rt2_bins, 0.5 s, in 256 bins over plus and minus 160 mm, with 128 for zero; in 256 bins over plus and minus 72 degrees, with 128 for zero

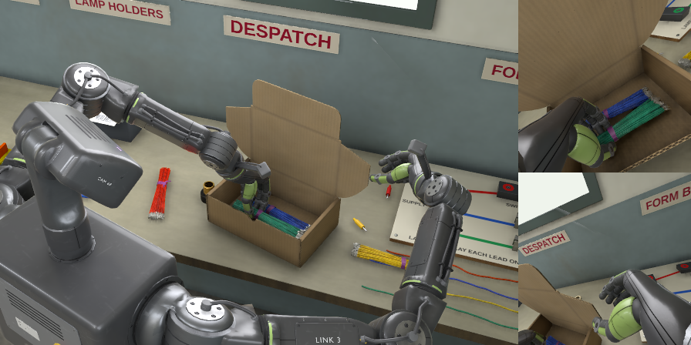R 641 -217 211, -1 84 -55, 100 3 2, 30, tips 15 24 124, 21 69 125, 4 69 125, -13 70 121, -28 72 110. L 535 29 49, -15 -13 -98, -99 0 15, 19, tips 15 -28 124, 21 -63 125, 4 -62 124, -13 -61 121, -28 -60 109. Base. Camera -381 -629 1114, 62 44 -64, 57 -82 0

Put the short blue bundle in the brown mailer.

0 128 128 128 129 128 128 175 128 128 128 128 128 128 128 128 128 128 128 128 128 128 128 128 128 108 128 128 128 204 128 140 131 128 122 129 128 123 130 128 126 128 128 127 128 128 128 128
